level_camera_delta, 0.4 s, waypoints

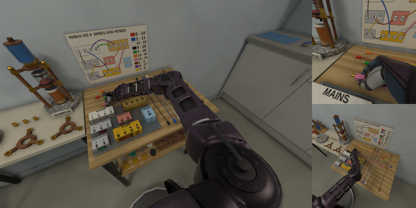R -303 505 479, -56 80 -22, -36 0 93, 3, tips 13 29 104, 14 51 105, 6 38 52, -8 36 47, -18 35 43. Base. Head -39 47. Camera 531, 0 73 68, 100 0 0

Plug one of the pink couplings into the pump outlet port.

R516453486515462475498t503516494i502484494m500500500r499501500l500500500
